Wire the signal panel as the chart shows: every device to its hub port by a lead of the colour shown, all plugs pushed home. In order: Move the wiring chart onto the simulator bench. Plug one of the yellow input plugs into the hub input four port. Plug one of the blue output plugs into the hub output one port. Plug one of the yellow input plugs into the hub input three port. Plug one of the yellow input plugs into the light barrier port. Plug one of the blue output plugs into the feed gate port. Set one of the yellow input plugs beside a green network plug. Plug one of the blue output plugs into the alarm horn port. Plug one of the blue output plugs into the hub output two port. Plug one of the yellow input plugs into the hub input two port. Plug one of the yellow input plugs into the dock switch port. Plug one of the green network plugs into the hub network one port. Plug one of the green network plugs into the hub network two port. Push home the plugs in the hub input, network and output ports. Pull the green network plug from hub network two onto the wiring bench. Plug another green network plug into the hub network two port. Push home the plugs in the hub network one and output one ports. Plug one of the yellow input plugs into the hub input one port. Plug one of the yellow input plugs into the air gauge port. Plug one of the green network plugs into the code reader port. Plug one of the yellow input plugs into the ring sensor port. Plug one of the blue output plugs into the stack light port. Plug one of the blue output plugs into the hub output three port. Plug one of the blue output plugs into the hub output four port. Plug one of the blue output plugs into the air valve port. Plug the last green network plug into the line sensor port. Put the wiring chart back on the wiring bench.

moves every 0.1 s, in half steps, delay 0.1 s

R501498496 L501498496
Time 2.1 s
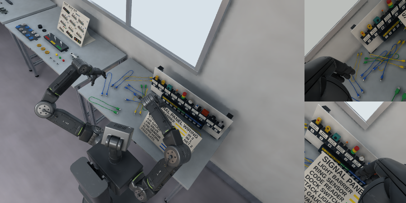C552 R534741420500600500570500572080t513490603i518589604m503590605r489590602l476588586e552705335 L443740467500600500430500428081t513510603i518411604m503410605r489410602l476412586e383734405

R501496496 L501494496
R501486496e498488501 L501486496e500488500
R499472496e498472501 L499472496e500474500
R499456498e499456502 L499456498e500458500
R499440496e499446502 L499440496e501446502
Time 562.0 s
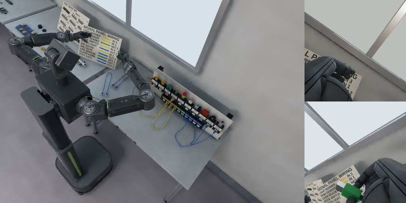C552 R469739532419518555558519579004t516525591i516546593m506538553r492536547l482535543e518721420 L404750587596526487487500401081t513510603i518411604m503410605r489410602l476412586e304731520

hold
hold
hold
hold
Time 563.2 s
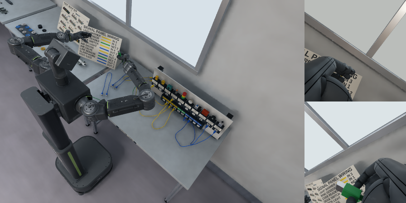C552 R469739532419518555558519579004t516525591i516546593m506538553r492536547l482535543e518721420 L404750587596526487487500401081t513510603i518411604m503410605r489410602l476412586e304731520

hold
R497474497501500501500
R493448498504500504500
R489426499507500507500
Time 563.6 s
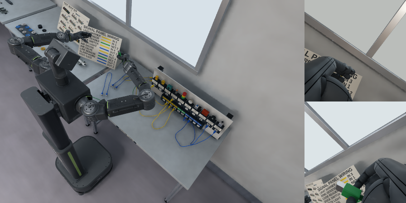C552 R469738533418518555558519579004t516525591i516546593m506538553r492536547l482535543e518721420 L404750587596526487487500401081t513510603i518411604m503410605r489410602l476412586e304731520

R486418499508500509500e491462502
R486414499510500508500e490458501
R486412499510500508500
R486412499510500508500t501512494
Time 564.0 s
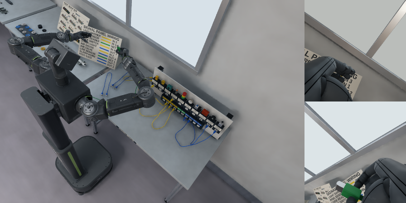C552 R467726533418513556557518580004t516525591i516546593m506538553r492536547l482535543e517715420 L404750587596526487487500401081t513510603i518411604m503410605r489410602l476412586e304731520

R486412499508500509500t500513494e491472502
R486412499508500509500e491474505
R486414499510500508500e490474507
R489426499510500508500e490472504
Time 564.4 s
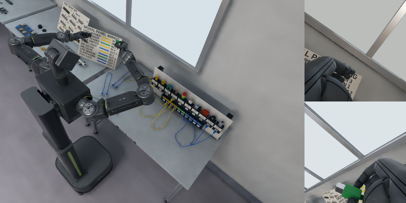C552 R465712534417507556556517581004t514525591i516547593m506538553r492536547l482535543e515710420 L404750587596526487487500401081t513510603i518411604m503410605r489410602l476412586e304731520

R490440498e490476504
R495460497e493484504
R497478497503500503500e496492504
hold
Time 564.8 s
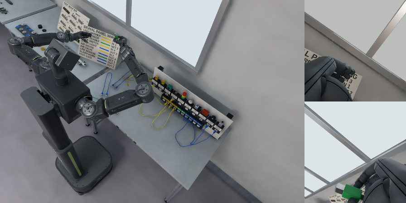C552 R464704534417503556556516581004t514525591i516547593m506538553r492536547l482535543e514706421 L404750587596526487487500401081t513510603i518411604m503410605r489410602l476412586e304731520

hold
hold
hold
hold
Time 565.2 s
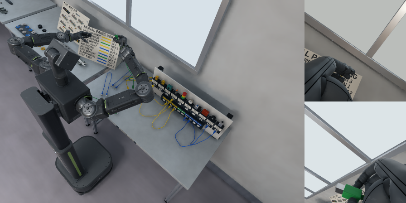C552 R464703534417502556556516582004t514525591i516547593m506538553r492536547l482535543e514705421 L404750587596526487487500401081t513510603i518411604m503410605r489410602l476412586e304731520

hold
R497500494
hold
hold
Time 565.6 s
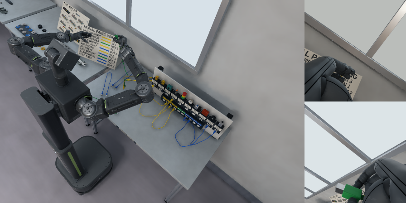C552 R464703534417502556556516582004t514525591i516547593m506538553r492536547l482535543e514706421 L404750587596526487487500401081t513510603i518411604m503410605r489410602l476412586e304731520

hold
hold
hold
hold
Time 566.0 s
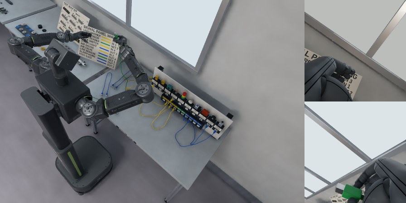C552 R463703534417502556556516582004t514525591i516547593m506538553r492536547l482535543e514706421 L404750587596526487487500401081t513510603i518411604m503410605r489410602l476412586e304731520

hold
hold
hold
hold
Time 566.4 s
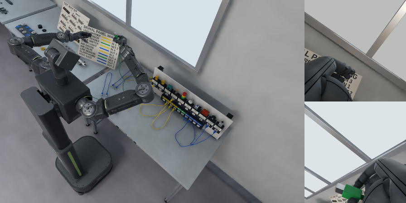C552 R463703534417502556556516582004t514525591i516547593m506538553r492536547l482535543e514706421 L404750587596526487487500401081t513510603i518411604m503410605r489410602l476412586e304731520

hold
hold
hold
hold
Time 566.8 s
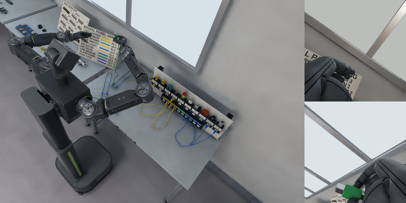C552 R463703534417502556556516582004t514525591i516547593m506538553r492536547l482535543e514706421 L404750587596526487487500401081t513510603i518411604m503410605r489410602l476412586e304731520

hold
hold
hold
hold
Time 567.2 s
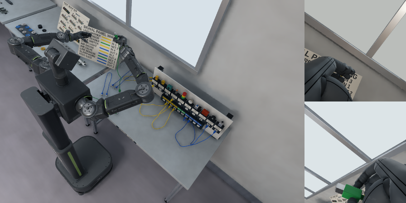C552 R463703534417502556556516582004t514525591i516547593m506538553r492536547l482535543e514706421 L404750587596526487487500401081t513510603i518411604m503410605r489410602l476412586e304731520

hold
hold
hold
hold
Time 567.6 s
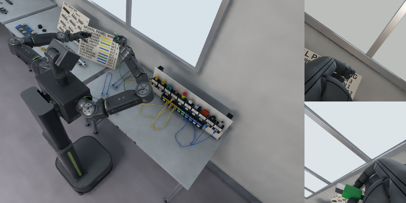C552 R463703534417502556556516582004t514525591i516547593m506538553r492536547l482535543e514706421 L404750587596526487487500401081t513510603i518411604m503410605r489410602l476412586e304731520

hold
hold
hold
hold
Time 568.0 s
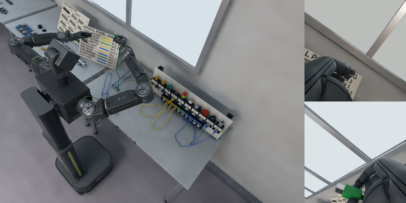C552 R463703534417502556556516582004t514525591i516547593m506538553r492536547l482535543e514706421 L404750587596526487487500401081t513510603i518411604m503410605r489410602l476412586e304731520

hold
hold
hold
hold
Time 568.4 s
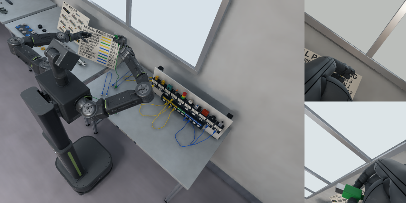C552 R463703534417502556556516582004t514525591i516547593m506538553r492536547l482535543e514706421 L404750587596526487487500401081t513510603i518411604m503410605r489410602l476412586e304731520

hold
hold
hold
hold
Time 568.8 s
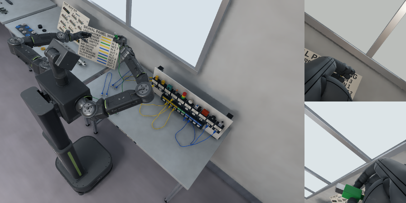C552 R463703534417502556556516582004t514525591i516547593m506538553r492536547l482535543e514706421 L404750587596526487487500401081t513510603i518411604m503410605r489410602l476412586e304731520

hold
hold
hold
hold
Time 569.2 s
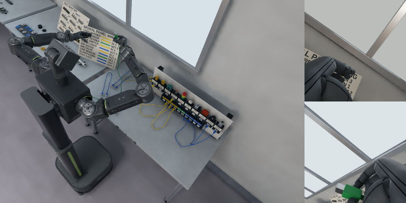C552 R463703534417502556556516582004t514525591i516547593m506538553r492536547l482535543e514706421 L404750587596526487487500401081t513510603i518411604m503410605r489410602l476412586e304731520

hold
hold
hold
hold
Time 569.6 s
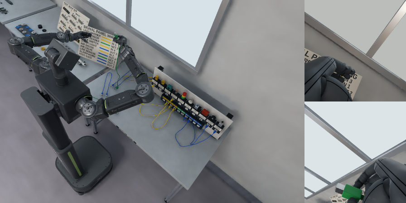C552 R463703534417502556556516582004t514525591i516547593m506538553r492536547l482535543e514706421 L404750587596526487487500401081t513510603i518411604m503410605r489410602l476412586e304731520

hold
hold
hold
hold
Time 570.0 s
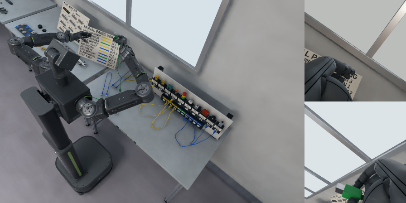C552 R463703534417502556556516582004t514525591i516547593m506538553r492536547l482535543e514706421 L404750587596526487487500401081t513510603i518411604m503410605r489410602l476412586e304731520

hold
hold
hold
hold
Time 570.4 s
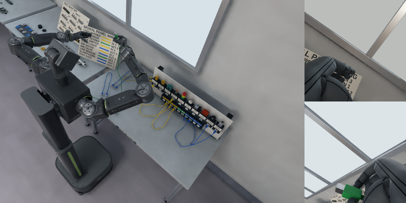C552 R463703534417502556556516582004t514525591i516547593m506538553r492536547l482535543e514706421 L404750587596526487487500401081t513510603i518411604m503410605r489410602l476412586e304731520

hold
hold
hold
hold
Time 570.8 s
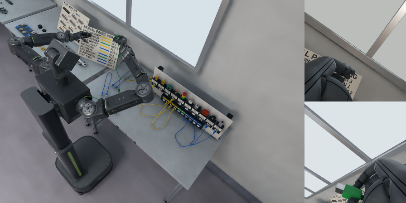C552 R463703534417502556556516582004t514525591i516547593m506538553r492536547l482535543e514706421 L404750587596526487487500401081t513510603i518411604m503410605r489410602l476412586e304731520

hold
hold
hold
hold
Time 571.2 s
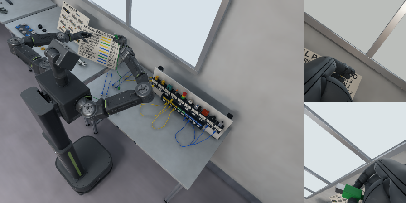C552 R463703534417502556556516582004t514525591i516547593m506538553r492536547l482535543e514706421 L404750587596526487487500401081t513510603i518411604m503410605r489410602l476412586e304731520

hold
hold
hold
hold
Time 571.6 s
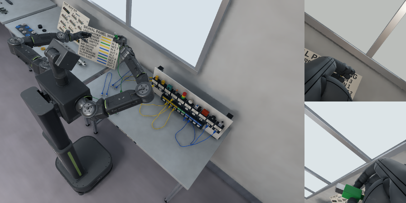C552 R463703534417502556556516582004t514525591i516547593m506538553r492536547l482535543e514706421 L404750587596526487487500401081t513510603i518411604m503410605r489410602l476412586e304731520

hold
hold
hold
hold
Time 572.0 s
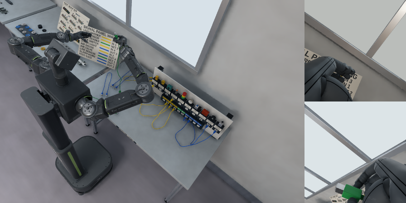C552 R463703534417502556556516582004t514525591i516547593m506538553r492536547l482535543e514706421 L404750587596526487487500401081t513510603i518411604m503410605r489410602l476412586e304731520

hold
hold
hold
hold
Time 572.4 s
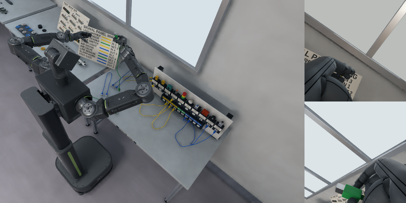C552 R463703534417502556556516582004t514525591i516547593m506538553r492536547l482535543e514706421 L404750587596526487487500401081t513510603i518411604m503410605r489410602l476412586e304731520

hold
hold
hold
hold
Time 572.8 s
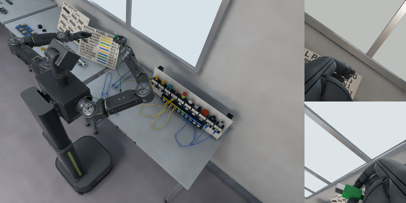C552 R463703534417502556556516582004t514525591i516547593m506538553r492536547l482535543e514706421 L404750587596526487487500401081t513510603i518411604m503410605r489410602l476412586e304731520

hold
hold
hold
hold
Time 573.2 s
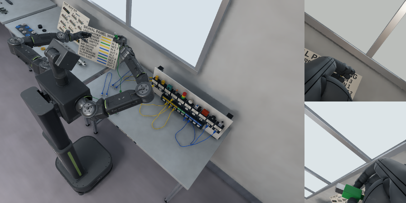C552 R463703534417502556556516582004t514525591i516547593m506538553r492536547l482535543e514706421 L404750587596526487487500401081t513510603i518411604m503410605r489410602l476412586e304731520

hold
hold
hold
hold
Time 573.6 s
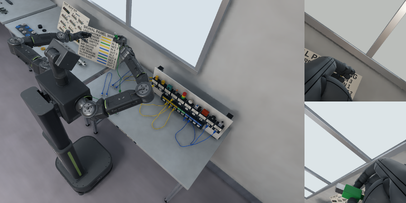C552 R463703534417502556556516582004t514525591i516547593m506538553r492536547l482535543e514706421 L404750587596526487487500401081t513510603i518411604m503410605r489410602l476412586e304731520

hold
hold
hold
hold
R497498497 B501499500
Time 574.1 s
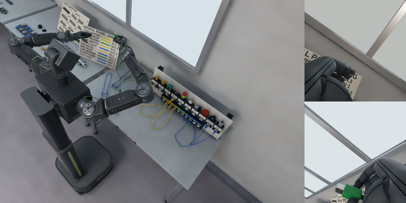C552 R463703534417502556556516582004t514525591i516547593m506538553r492536547l482535543e514706421 L404750587596526487487500401081t513510603i518411604m503410605r489410602l476412586e304731520

R493498498 B502497500
R487498501 B503494500
R483500502 B503492500
R477500502 B504491500
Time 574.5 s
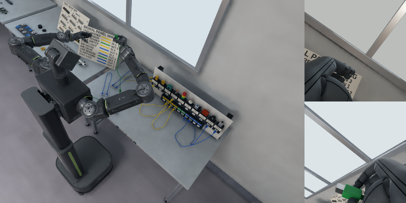C552 R464703534417502556556516582004t514525591i516547593m506538553r492536547l482535543e515706421 L405751587596526487487500401081t513510603i518411604m503410605r489410602l476412586e305731519

R470500503 B505489500
R463498507 B507487500
R461498508 B507486500
R461498508 B507486500
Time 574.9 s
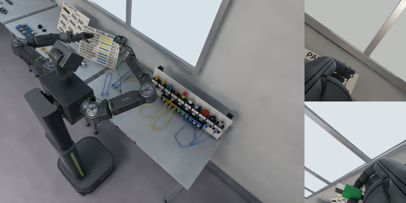C552 R464703534417502556556516582004t514525591i516547593m506538553r492536547l482535543e520709423 L410750585596526488487500401081t513510603i518411604m503410605r489410602l476412586e310731518

R459498508 B507486500
R456496508 B507486500
R456498508e488506535 B507486500
R459498508 B507486500
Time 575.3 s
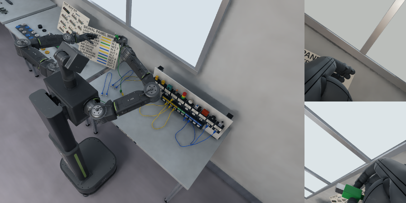C552 R464703534417502556556516581004t514525591i516546593m506538553r492536547l482535543e525711427 L416750584596526487487500401081t513510603i518411604m503410605r489410602l476412586e316731516

R463500507 B507487500
R467500505 B506489500
R469498504 B505491500
R473498503 B504492500
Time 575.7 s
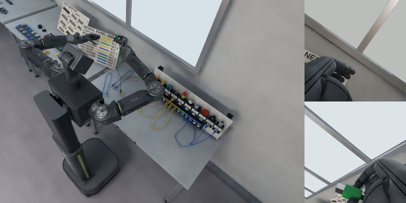C552 R465703534417502556556516582004t514525591i516546593m506538553r492536547l482535543e529712430 L422750582596526488487500401081t513510603i518411604m503410605r489410602l476412586e322730515

R477498502 B502494500
R486498499 B501496500
R492498497
hold
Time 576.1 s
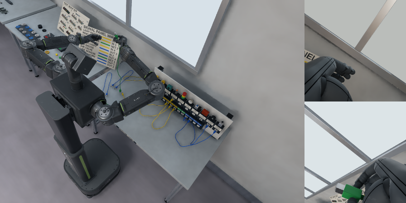C552 R464703534417502556556516582004t514525591i516546593m506538553r492536547l482535543e531713432 L425750581596526487487500401081t513510603i518411604m503410605r489410602l476412586e325730514

hold
Rt502510496i502489494
Rt501506497i501492495
hold
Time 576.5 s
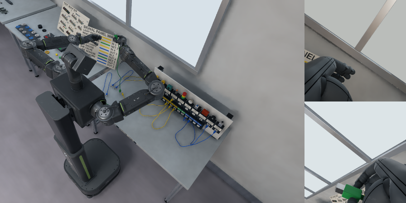C552 R463703534417502556556516582004t514525591i515546593m506538553r492536547l482535543e531713432 L425751582596526488487500401081t513510603i518411604m503410605r489410602l476412586e325730514

hold
hold
hold
R503494492
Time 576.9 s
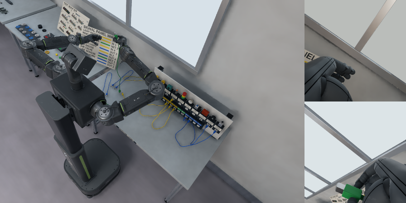C552 R463703534417502556556516582004t514525591i515547593m506538553r492536547l482535543e531713432 L425750581596526487487500401081t513510603i518411604m503410605r489410602l476412586e325730514

R517476471499500499500e510492475
R533454444497500497500e517472444
R550440421495500494500
R557434408495500494500t501507497i502491495
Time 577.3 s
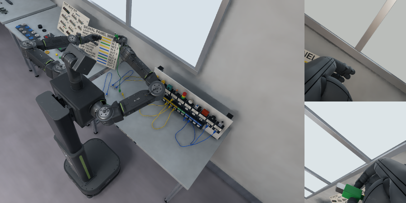C552 R465701532417503556556516581004t514525591i515547593m506538553r492536547l482535543e532712429 L425751582596526487487500401081t513510603i518411604m503410605r489410602l476412586e325730514

R557444405495500494500t501508496i502489494
R557456411495500494500t501509496
R556472415t501511495i501487492
R555482418496498496500t501512494i500486491
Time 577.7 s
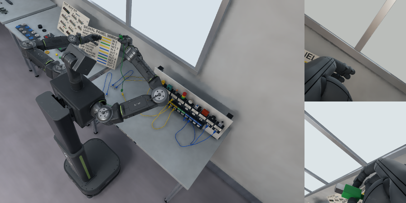C552 R474692518418507557557517581004t514525591i518547593m506538553r492536547l482535543e535705413 L425750581596526487487500401081t513510603i518411604m503410605r489410602l476412586e325730514

R558488418496498496500t502513493e512510406
R557492417495498494500i501485490
R557494417
R555494418495500494500t503513494
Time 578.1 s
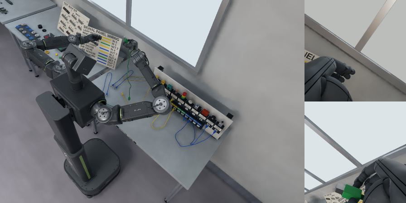C552 R482690506418510556557518580004t513526591i516547593m506538553r492536547l482535543e537705399 L425750581596526487487500401081t513510603i518411604m503410605r489410602l476412586e325731514

R557496419
R557496419495500494500
R557496419495498494500
R558496418
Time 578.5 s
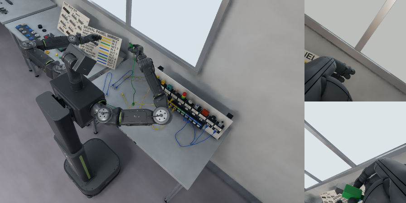C552 R491690494418513556558518580004t514526591i516546593m506538553r492536547l482535543e538710386 L425750581596526487487500401081t513510603i518411604m503410605r489410602l476412586e325731514

R558496418496498496500
R558496418496498496500
R557496419495500494500
R557496419
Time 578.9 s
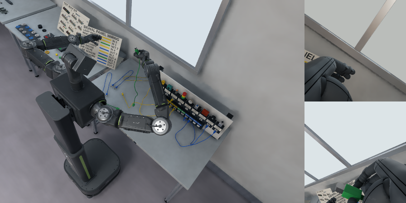C552 R500689482418516556558519579004t514525591i516546593m506538553r492536547l482535543e537716375 L425750581596526487487500401081t513510603i518411604m503410605r489410602l476412586e325731514

R557496419495500494500
R557494419
R557494419493498495500
R557496419
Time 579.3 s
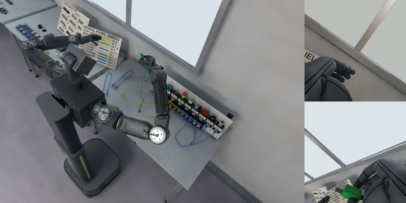C552 R508689471419519555559519579004t514525591i516546593m506538553r492536547l482535543e534721366 L425750581596526487487500401081t513510603i518411604m503410605r489410602l476412586e325731514

R558498421495498494500
R557504422495500494500
R552520426495500494500
R545542433495500494500
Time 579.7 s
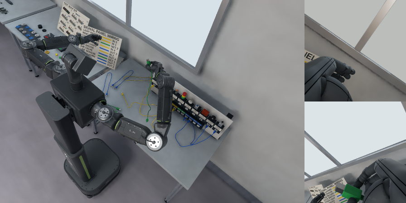C552 R517689459419523554559520579004t514525591i516546593m506538553r492536547l482535543e531724359 L425750581596526487487500401081t513510603i518411604m503410605r489410602l476412586e325731514

R532566449495500494500
R522586467495500494500
R515598478
R517604480495500497500
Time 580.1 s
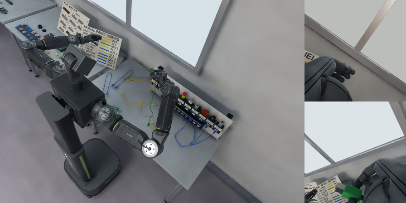C552 R523697450420526554559520578004t514525591i516546593m506538553r492536547l482535543e526727351 L425750581596526487487500401081t513510603i518411604m503410605r489410602l476412586e325731514

R527608470493500495500e463526456 Le499500501
R542612457493500495500e463528458 Le499500501
R557612444495500494500
R563604438495500494500
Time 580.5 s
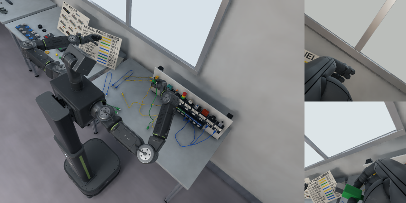C552 R527714447421529553560521577004t514525591i516546593m506538553r492536547l482535543e520731344 L425750581596526487487500401081t513510603i518411604m503410605r489410602l476412586e325731514

R548576449
R529544469
R511518485
hold
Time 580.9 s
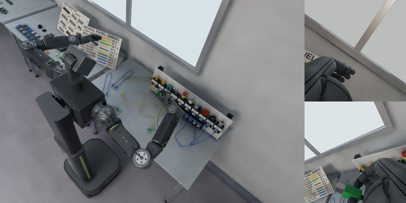C552 R535727439421532553560521577004t514525591i516546593m506538553r492536547l482535543e515734339 L425750581596526487487500401081t513510603i518411604m503410605r489410602l476412586e325731514

Rt502509496i502489493
Rt502506497i501492495
hold
hold
